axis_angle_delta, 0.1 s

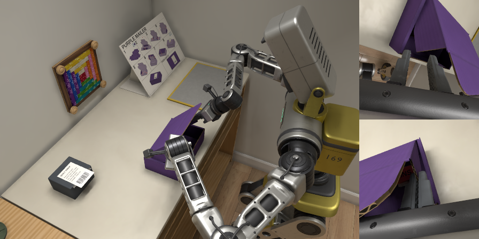R 439 -68 139, 69 -7 -72, -17 -98 -7, 2. L 440 186 177, 27 -48 -83, 16 -83 54, 29. Base. Camera 178 819 1010, 25 -68 -69, -94 -34 0

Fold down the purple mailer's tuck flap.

right position: 0.0 0.0 -0.1; rotation: -0.44 -0.06 -0.89 0.2; gripper: 0.0
left position: 0.0 0.0 0.7; rotation: -0.81 0.59 0.03 16.3; gripper: 3.7
base: 0.0 0.0 0.0
